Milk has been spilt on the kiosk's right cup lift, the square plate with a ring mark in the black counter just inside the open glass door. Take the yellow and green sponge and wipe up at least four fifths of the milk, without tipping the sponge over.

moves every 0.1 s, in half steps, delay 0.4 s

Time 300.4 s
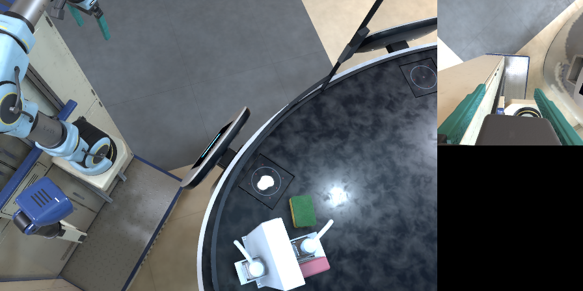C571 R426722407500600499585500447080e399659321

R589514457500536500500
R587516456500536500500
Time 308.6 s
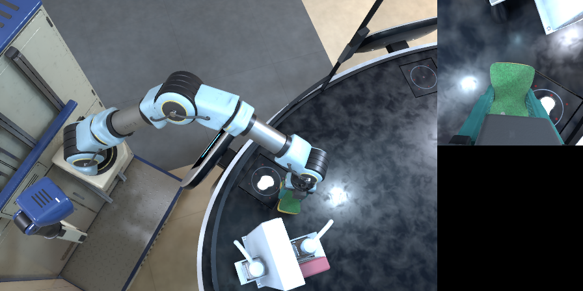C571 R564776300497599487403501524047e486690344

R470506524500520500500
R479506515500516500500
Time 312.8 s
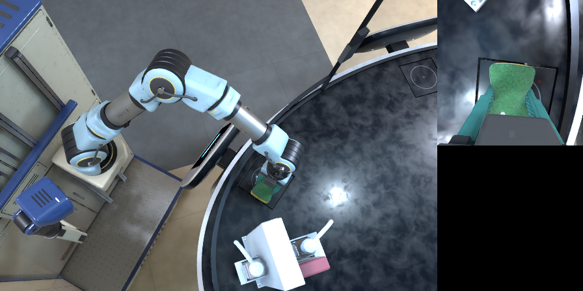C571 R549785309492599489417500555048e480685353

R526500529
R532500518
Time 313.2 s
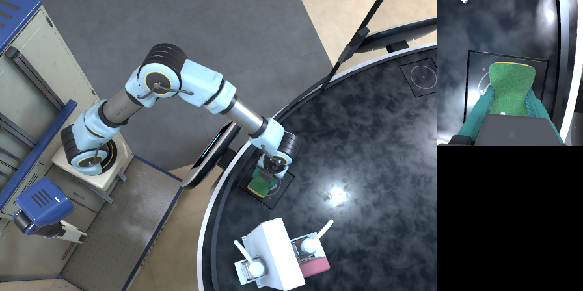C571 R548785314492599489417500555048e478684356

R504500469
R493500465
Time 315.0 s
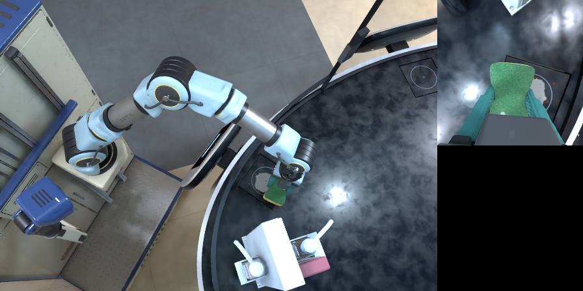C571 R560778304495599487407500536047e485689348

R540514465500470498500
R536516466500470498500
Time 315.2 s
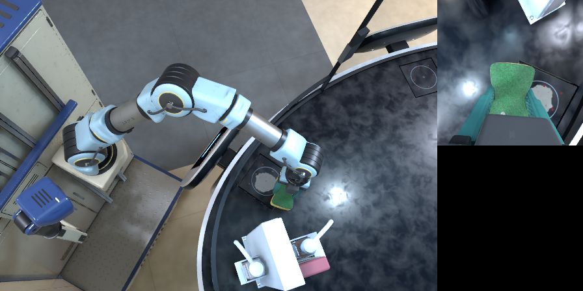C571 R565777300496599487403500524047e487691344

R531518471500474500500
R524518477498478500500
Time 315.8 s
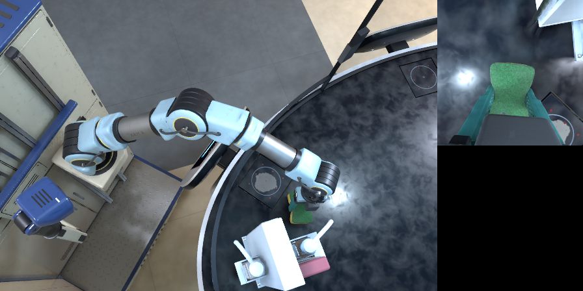C571 R576782290500599486400500495047e494699335

hold
R498500500
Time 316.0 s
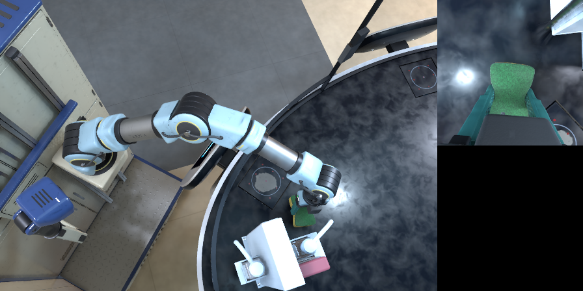C571 R578785288501599486401500490047e496702333

R498500500500500500533
hold
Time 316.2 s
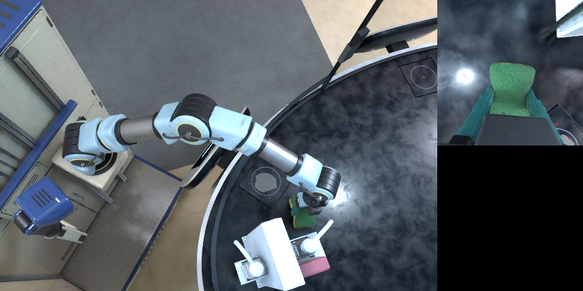C571 R578785288502599486401500489048e496702333

hold
hold
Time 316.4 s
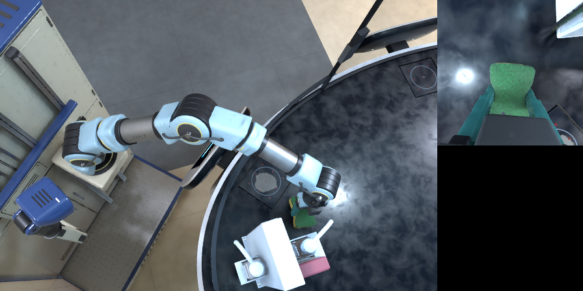C571 R578785288502599486401500489048e496702333

hold
hold
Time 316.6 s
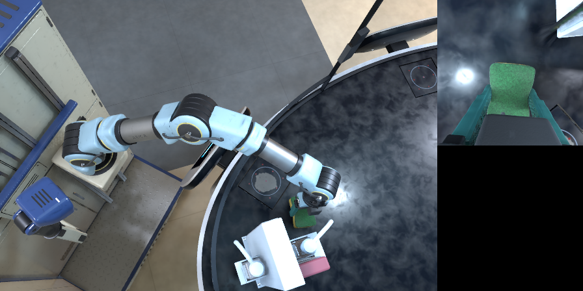C571 R578785288501599486401500489064e496702333

R498494500
R497478505
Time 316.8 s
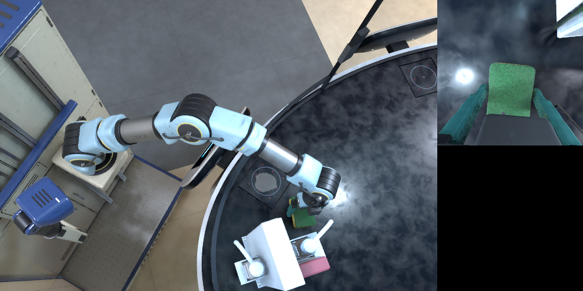C571 R578785288501599486401500489080e496702333

R492456510
R480436514
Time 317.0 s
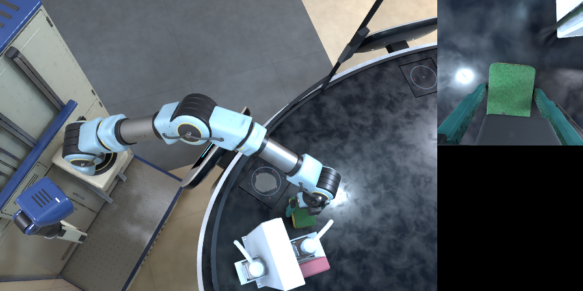C571 R578785288501599486401500489080e496702333

R469426519
R455428532
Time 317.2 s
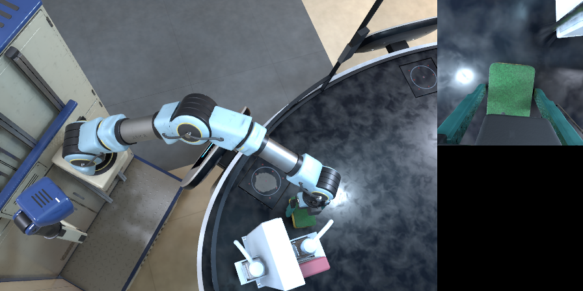C571 R578784288501599486401500489080e496702333

R448436543
R450448547
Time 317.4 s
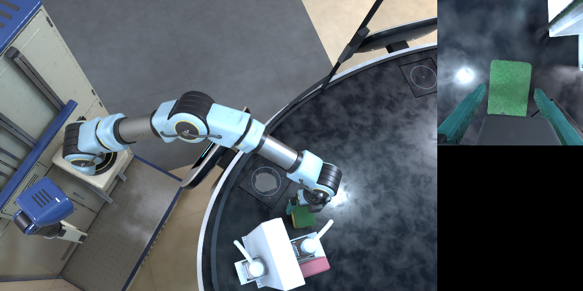C571 R576777290502599486401500489080e493698334

R458460545
R469472537
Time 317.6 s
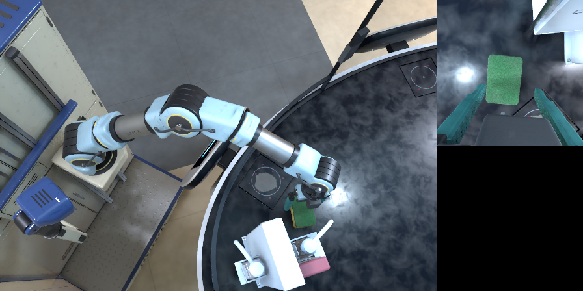C571 R572770293502599486401500489080e488692337

R477480527
R487490515
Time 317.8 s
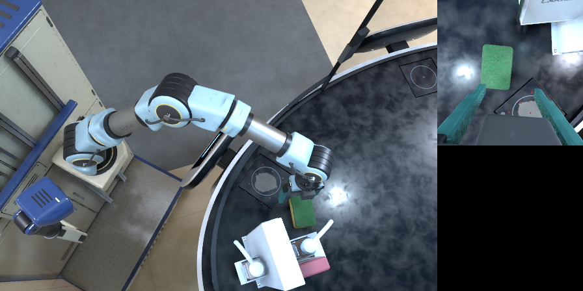C571 R568765297502599486401500489080e485688339

hold
hold
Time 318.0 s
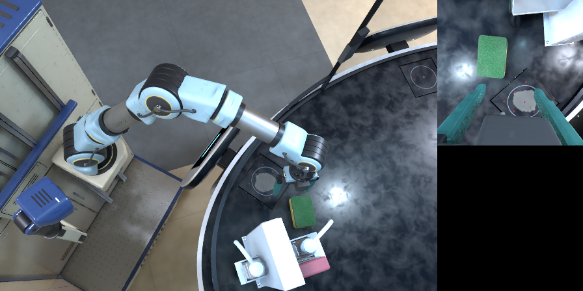C571 R563761302502599486401500489080e478682343

hold
hold
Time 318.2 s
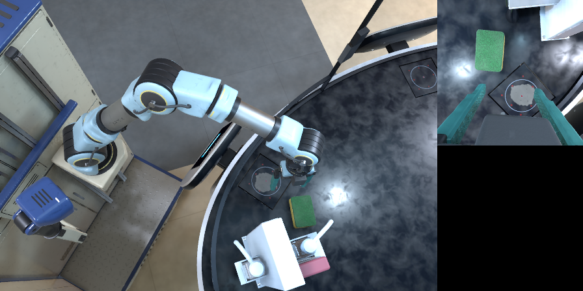C571 R562760304502599486401500489080e477681344

hold
hold
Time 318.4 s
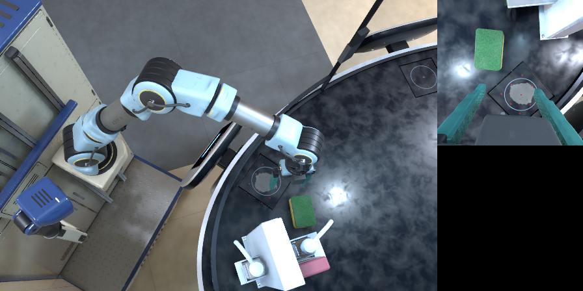C571 R562760304502599486401500489080e477681344

hold
hold
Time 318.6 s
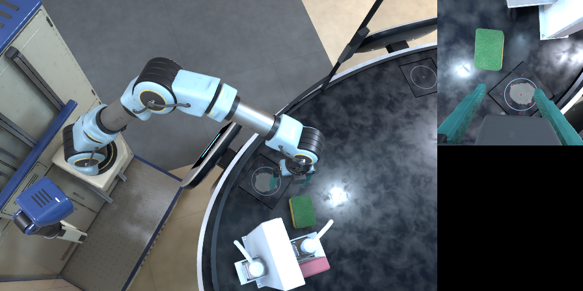C571 R562760304502599486401500489080e477681344

hold
hold
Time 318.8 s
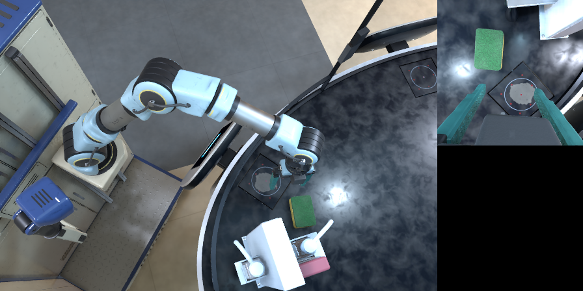C571 R562760304501599486401500489080e477681344

hold
hold
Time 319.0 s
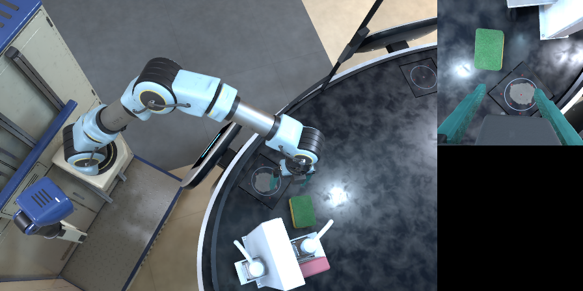C571 R562760304501599486401500489080e477681344

hold
hold
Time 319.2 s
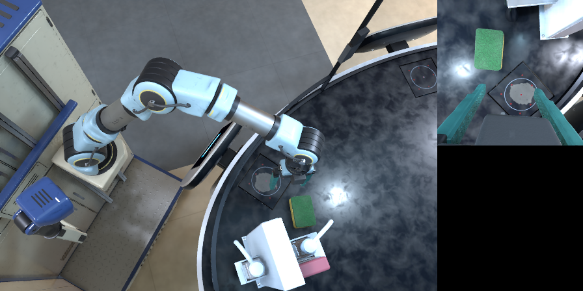C571 R562760304501599486401500489080e477681344

hold
hold
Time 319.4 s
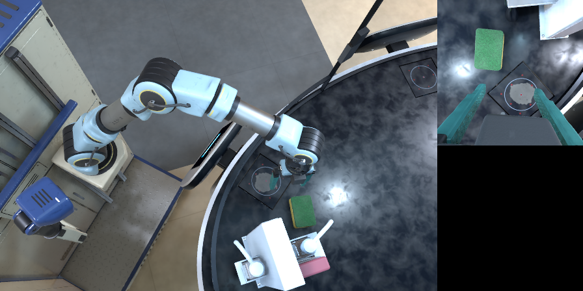C571 R562760304501599486401500489080e477681344

hold
hold
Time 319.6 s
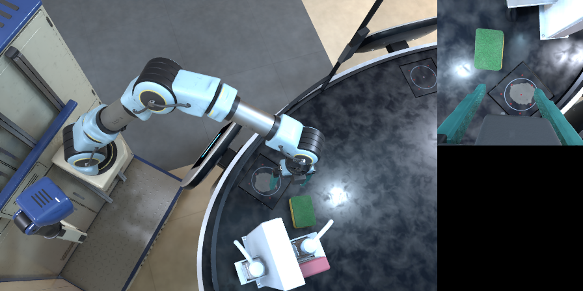C571 R562760304501599486401500489080e477681344

done
